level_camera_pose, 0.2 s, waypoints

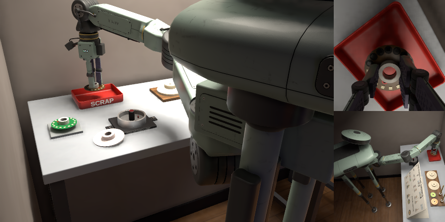R -258 374 1025, 0 100 0, 13 0 99, 28. Base. Camera 446, 0 43 90, 100 -1 0
R435593506500600500513500599028 B500500500

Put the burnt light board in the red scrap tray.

R435604506500600500513500599000 B499500500
